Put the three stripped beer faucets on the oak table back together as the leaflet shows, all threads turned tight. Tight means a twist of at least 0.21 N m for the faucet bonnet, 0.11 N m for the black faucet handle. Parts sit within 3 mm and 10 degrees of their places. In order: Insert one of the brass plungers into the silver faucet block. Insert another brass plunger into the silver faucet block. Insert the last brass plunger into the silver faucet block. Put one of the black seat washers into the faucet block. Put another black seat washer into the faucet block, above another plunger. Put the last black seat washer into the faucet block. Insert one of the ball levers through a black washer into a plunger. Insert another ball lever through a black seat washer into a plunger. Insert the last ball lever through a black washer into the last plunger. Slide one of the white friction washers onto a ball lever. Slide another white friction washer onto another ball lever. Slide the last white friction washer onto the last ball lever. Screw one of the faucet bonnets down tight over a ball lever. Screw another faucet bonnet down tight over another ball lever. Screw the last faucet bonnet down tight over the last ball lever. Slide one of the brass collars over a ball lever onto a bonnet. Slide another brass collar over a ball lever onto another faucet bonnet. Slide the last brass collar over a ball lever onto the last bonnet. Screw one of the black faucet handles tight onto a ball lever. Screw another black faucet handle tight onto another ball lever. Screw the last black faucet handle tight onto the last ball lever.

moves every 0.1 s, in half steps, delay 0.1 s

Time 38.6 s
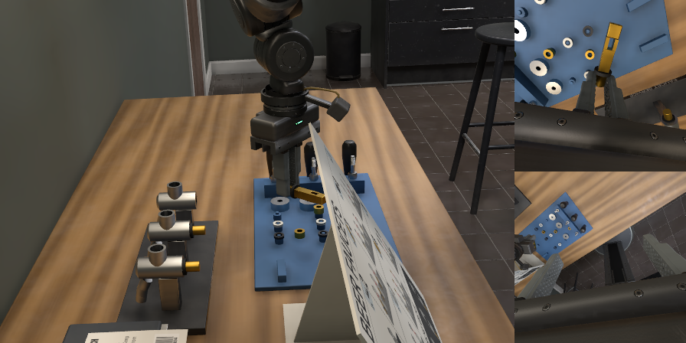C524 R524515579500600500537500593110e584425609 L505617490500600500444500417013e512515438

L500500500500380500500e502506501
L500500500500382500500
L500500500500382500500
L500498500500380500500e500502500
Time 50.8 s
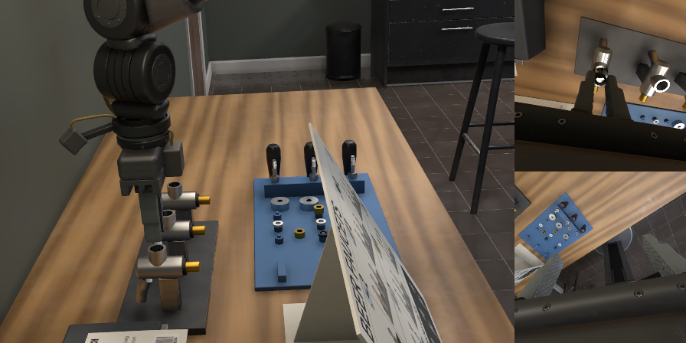C524 R524515579500600500537500593110e584425609 L460610446500600501501499600016e514514434

L502522501
L501518503
L499510502
L500504500
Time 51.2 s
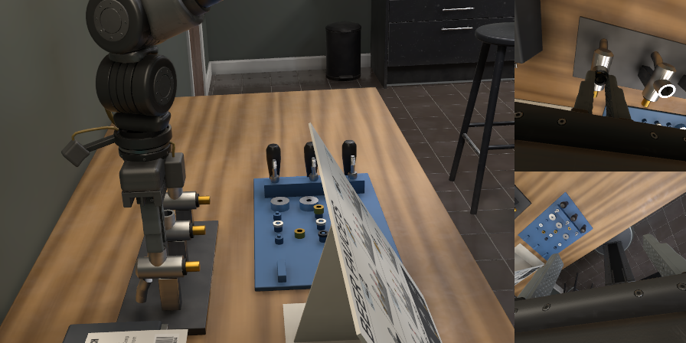C524 R524515579500600500537500593110e584425609 L460614446500600501501499600016e514516435

hold
hold
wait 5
L499500502
hold
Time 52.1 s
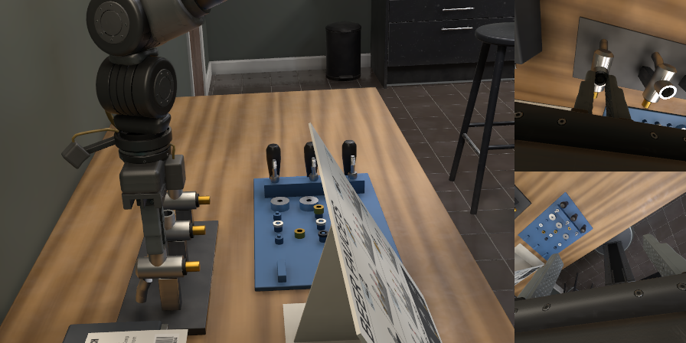C524 R524515579500600500537500593110e584425609 L460614446500600501501499600016e514517436

hold
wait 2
L501498498
hold
hold
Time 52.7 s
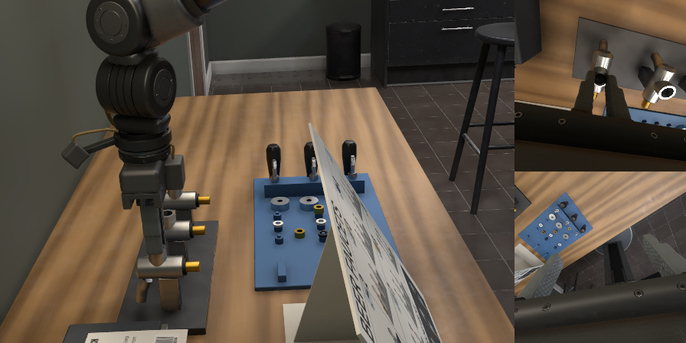C524 R524515579500600500537500593110e584425609 L460614446500600501501499600016e514517436

hold
L499500502
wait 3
L500500500500500500510
hold
